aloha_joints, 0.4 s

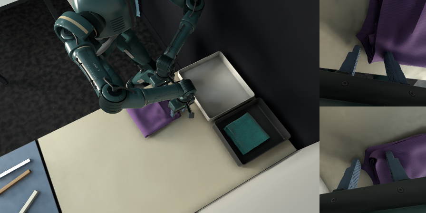R joints 93 30 -114 85 -86 77 81, 495 -186 780, -7 -13 -99, -46 -88 15, 49. L joints 79 -2 -97 86 84 -75 61, 361 -126 781, -7 -13 -99, -45 -88 15, 46. Torso joints 314. Base. Camera 651 -577 1807, -22 33 -92, 86 50 -2
[1.377, -0.035, -1.692, 1.499, 1.463, -1.315, 1.065, 0.42, 1.623, 0.532, -1.983, 1.485, -1.508, 1.337, 1.417, 0.45, 0.314, 0.000, 0.000, 0.000]

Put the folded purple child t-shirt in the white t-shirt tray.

[1.370, -0.038, -1.697, 1.490, 1.457, -1.310, 1.061, 0.42, 1.615, 0.533, -1.987, 1.482, -1.513, 1.330, 1.416, 0.42, 0.314, 0.000, 0.000, 0.000]
